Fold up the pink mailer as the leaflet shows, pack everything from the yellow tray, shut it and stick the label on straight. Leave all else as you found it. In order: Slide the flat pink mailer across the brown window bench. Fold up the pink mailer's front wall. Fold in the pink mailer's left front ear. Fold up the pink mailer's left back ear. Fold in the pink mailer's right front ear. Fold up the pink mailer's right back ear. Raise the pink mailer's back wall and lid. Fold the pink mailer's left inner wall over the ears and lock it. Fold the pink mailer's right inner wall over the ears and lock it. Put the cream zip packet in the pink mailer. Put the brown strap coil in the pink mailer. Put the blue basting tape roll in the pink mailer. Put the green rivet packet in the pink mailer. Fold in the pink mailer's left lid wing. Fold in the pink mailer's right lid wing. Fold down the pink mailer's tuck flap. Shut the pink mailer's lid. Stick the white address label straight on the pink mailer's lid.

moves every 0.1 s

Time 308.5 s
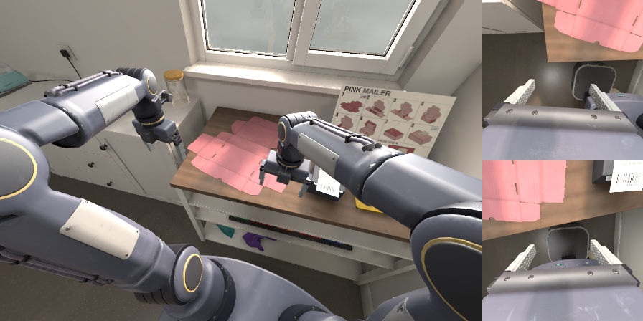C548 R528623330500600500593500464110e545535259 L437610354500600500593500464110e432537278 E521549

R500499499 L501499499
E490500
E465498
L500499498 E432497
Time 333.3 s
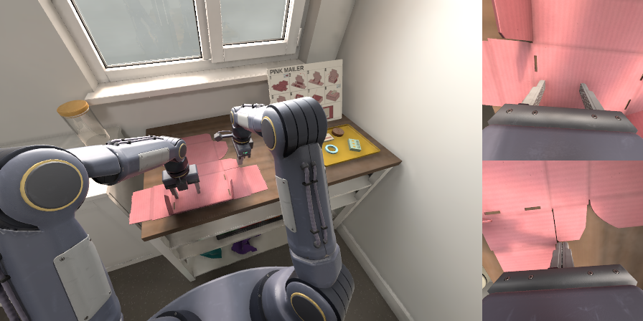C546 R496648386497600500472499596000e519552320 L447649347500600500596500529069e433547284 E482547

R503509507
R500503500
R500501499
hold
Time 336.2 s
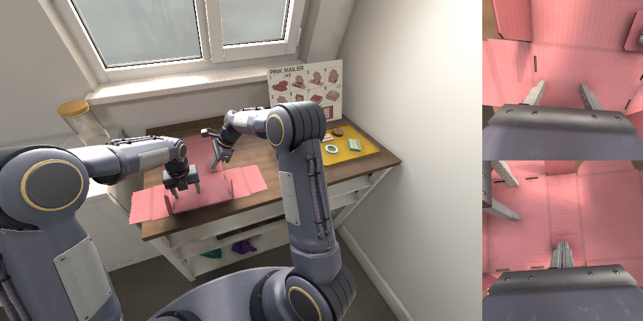C546 R466647379455589487471499596000e523556326 L447649347500600500596500529069e433547284 E482547

hold
hold
hold
hold
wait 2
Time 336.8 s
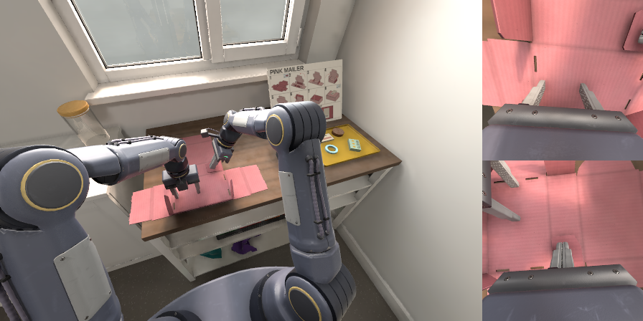C546 R466647379455588487471499596000e523556326 L447649347500600500596500529069e433547284 E482547

R504498501499499493540
R510495503499499486540
R512494504499499483540
R513493504499498482540
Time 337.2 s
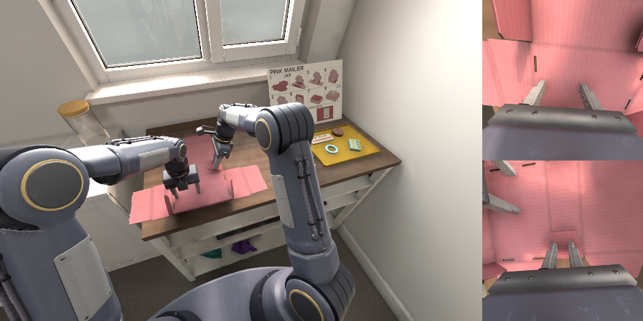C546 R470645380474595485470507595028e518556325 L447649347500600500596500529069e433547284 E482547

R512493504499498483540
R512493503500499483540
R513493503500499482540
R512494503499498484540
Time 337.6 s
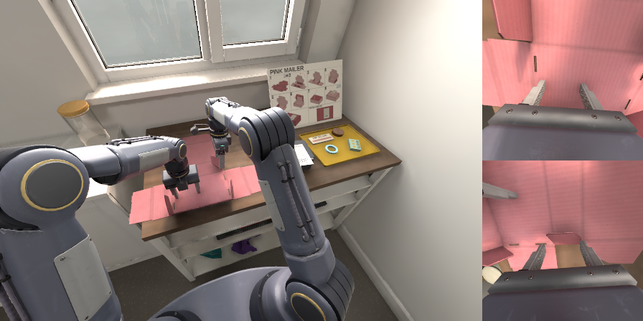C546 R475642382499599484471515594075e510559324 L447649347500600500596500529069e433547284 E482547

R508501500499499490540
R504508496500500496527
R501507496
hold
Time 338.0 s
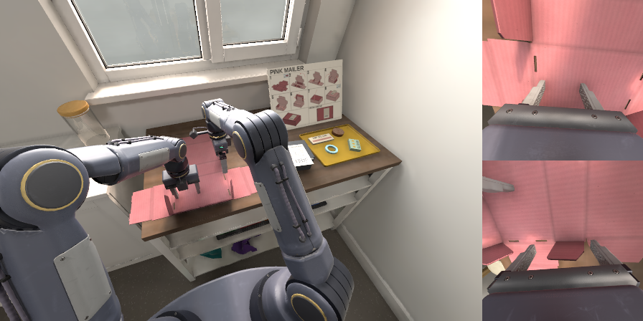C546 R477644381506599484471517594110e507561324 L447649347500600500596500529069e433547284 E482547

hold
hold
hold
hold
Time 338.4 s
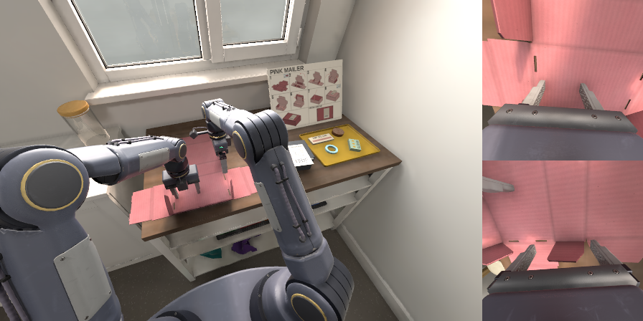C546 R477644381505599484471517594110e507561324 L447649347500600500596500529069e433547284 E482547

R501499495
R503496491e500493493
R504487490499499500500e502492492
R504479491498498500500e504491493
